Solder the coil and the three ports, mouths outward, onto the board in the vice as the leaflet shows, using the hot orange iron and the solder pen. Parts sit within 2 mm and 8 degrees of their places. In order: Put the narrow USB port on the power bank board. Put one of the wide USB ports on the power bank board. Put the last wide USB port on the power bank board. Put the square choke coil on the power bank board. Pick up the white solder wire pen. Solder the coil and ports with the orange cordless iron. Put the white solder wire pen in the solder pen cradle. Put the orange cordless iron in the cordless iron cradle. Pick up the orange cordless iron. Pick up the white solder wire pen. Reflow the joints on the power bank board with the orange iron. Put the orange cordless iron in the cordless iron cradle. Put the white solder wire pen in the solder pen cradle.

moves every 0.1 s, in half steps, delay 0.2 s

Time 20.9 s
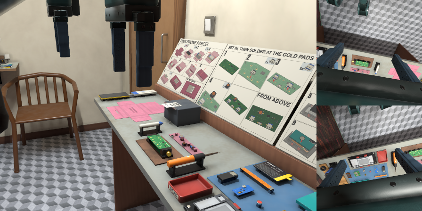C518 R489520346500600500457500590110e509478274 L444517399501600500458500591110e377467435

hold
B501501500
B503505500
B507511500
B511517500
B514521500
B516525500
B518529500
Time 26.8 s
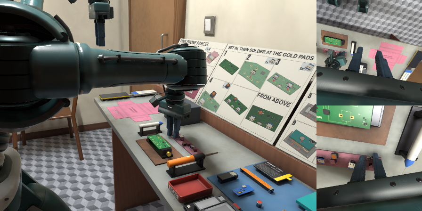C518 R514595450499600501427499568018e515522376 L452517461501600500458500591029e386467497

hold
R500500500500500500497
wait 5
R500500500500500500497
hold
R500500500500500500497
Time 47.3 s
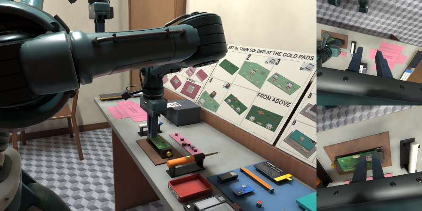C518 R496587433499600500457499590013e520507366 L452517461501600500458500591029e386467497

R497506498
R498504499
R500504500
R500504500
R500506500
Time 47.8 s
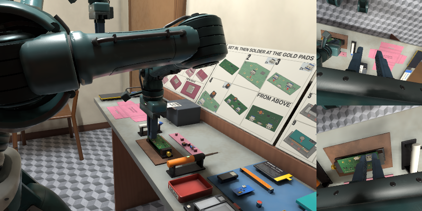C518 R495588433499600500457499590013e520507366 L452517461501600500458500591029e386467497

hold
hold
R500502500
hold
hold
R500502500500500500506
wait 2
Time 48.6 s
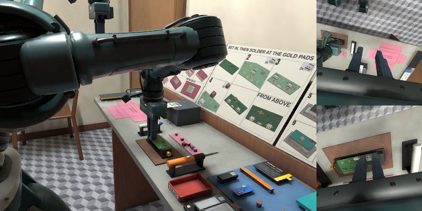C518 R495589433499600500457499590013e520508366 L452517461501600500458500591029e386467497

hold
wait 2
R500490500
R500474500
R511468499497514500500
R526476495493536502500
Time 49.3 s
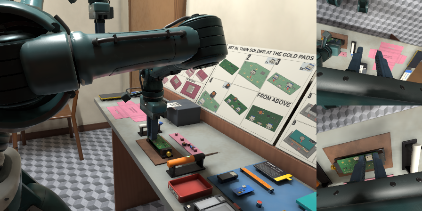C518 R495587433499600500457499590019e520507366 L452517461501600500458500591029e386467497

R541488493492554504500
R546496493489562504500
R546500493488564506500
R546502493488566506500
R547502491489566504500
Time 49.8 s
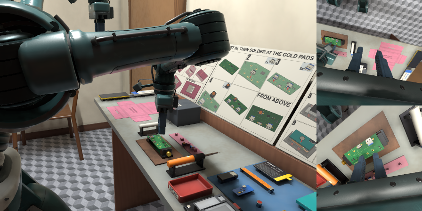C518 R504583432495600494497506600019e521505364 L452517461501600500458500591029e386467497

R546500493489564504500
R546500493489564504500e500500500
R546502496489564504500
R546500496489564504500
R545500494489566504500
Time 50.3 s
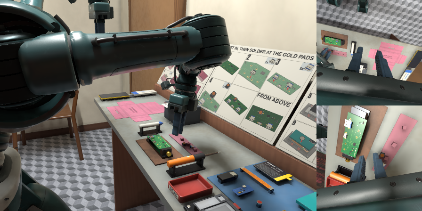C518 R517583430485598489554517582019e521507363 L452517461501600500458500591029e386467497

R544500496489562504500
R544502496489560504500
R534512499493546502500
R521526499494528501500
R508526499497512500500
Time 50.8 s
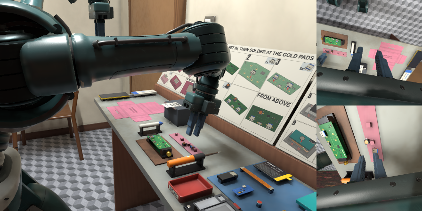C518 R529584429474596491589527536019e521510364 L452517461501600500458500591029e386467497

hold
R500502500
hold
hold
R497510500
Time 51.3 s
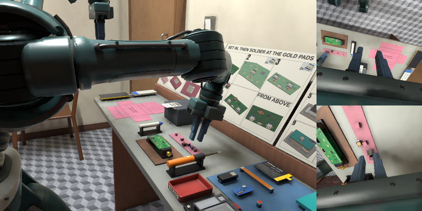C518 R531588429473596492592528528019e521514365 L452517461501600500458500591029e386467497

R494522501
R493528502
R494524501
R496518499
R497512498
R498506499
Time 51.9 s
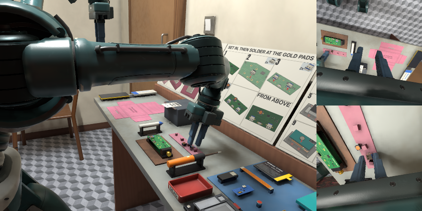C518 R529592429473596492592528528019e521516366 L452517461501600500458500591029e386467497

hold
hold
R500500500502500501497
hold
R500500500500500500497
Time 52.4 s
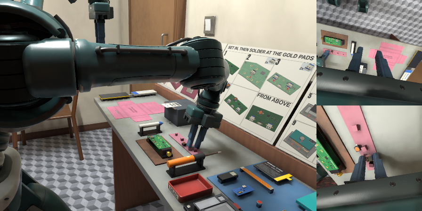C518 R529594429473596492592528528018e521517366 L452517461501600500458500591029e386467497

hold
R499500502500500500497
hold
hold
hold
hold
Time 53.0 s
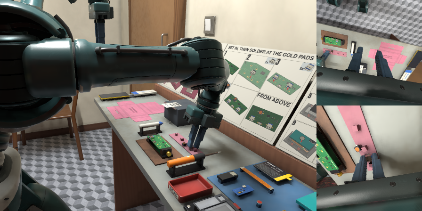C518 R529594429473596492592528528013e521517365 L452517461501600500458500591029e386467497

R501500498500500500497
R501498498
R500484500
R496466499
R481452495502496494500
R459450488505492486500e510436465
R433468481508490476500e507430458
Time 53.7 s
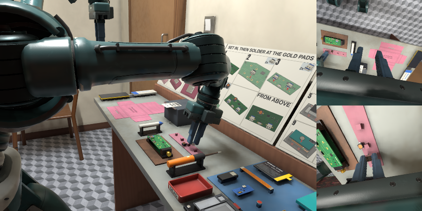C518 R528589429474596492592528529013e521515364 L452517461501600500458500591029e386467497

R413488475509488472500e502438461
R407498473511486473500e496444476
R414500477510488475500
R439508483506492482500
R465516490505494491500
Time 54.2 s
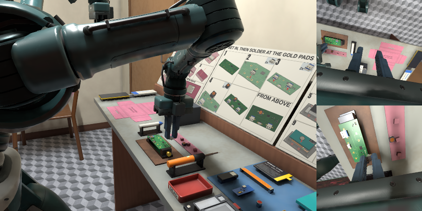C518 R508584422497600499592503540013e523498355 L452517461501600500458500591029e386467497

R485514496
hold
hold
hold
R500506497501500496500
R500510497503500492500
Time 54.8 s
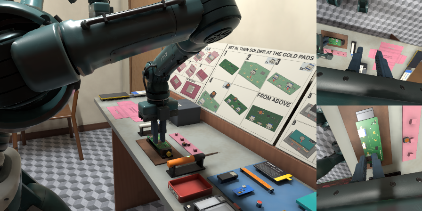C518 R501586421504600502590496543013e521495357 L452517461501600500458500591029e386467497

R500508497
R501506498
hold
R500504500
R500504500
